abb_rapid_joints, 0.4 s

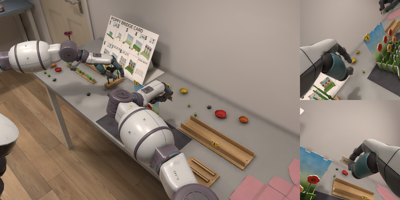R joints 124 20 -86 112 20 -88 85, 792 148 195, 55 7 -83, 83 8 55, 0, tips 28 74 142, 30 93 156, 9 55 93. L joints 94 92 -57 110 95 -32 -4, 721 492 150, 35 -13 -93, -86 34 -38, 0, tips 24 -60 149, 30 -96 155, 8 -54 93. Torso joints 289. Base. Camera 322 -577 922, 37 67 -64, 85 -52 -4
T_ROB_R: MoveAbsJ [124.1,19.7,-85.5,112.1,19.9,-87.5,85.4], vmax, fine, tool0;
T_ROB_R: g_MoveTo 0.0;
T_ROB_R: Set_thumb [27.6,73.9,141.7];
T_ROB_R: Set_index [30.3,92.6,155.9];
T_ROB_R: Set_middle [8.7,54.6,92.6];
T_ROB_L: MoveAbsJ [93.9,91.7,-56.5,110.5,94.6,-32.1,-3.9], vmax, fine, tool0;
T_ROB_L: g_MoveTo 0.0;
T_ROB_L: Set_thumb [23.8,-59.7,148.9];
T_ROB_L: Set_index [29.7,-96.3,155.0];
T_ROB_L: Set_middle [8.4,-54.3,92.9];
Set_torso [288.8];
Set_base [0.0,0.0,0.0];

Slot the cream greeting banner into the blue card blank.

T_ROB_R: MoveAbsJ [124.6,8.7,-86.5,107.7,17.7,-93.4,88.0], vmax, fine, tool0;
T_ROB_R: g_MoveTo 0.5;
T_ROB_R: Set_thumb [28.8,78.8,138.7];
T_ROB_R: Set_index [29.5,87.8,154.7];
T_ROB_R: Set_middle [8.7,54.5,92.1];
T_ROB_L: MoveAbsJ [93.8,91.7,-56.6,110.5,94.6,-31.9,-4.0], vmax, fine, tool0;
T_ROB_L: Set_thumb [24.0,-60.2,148.9];
T_ROB_L: Set_index [29.7,-96.5,155.0];
T_ROB_L: Set_middle [8.4,-54.2,92.9];
Set_torso [289.8];
Set_base [0.2,0.1,0.0];
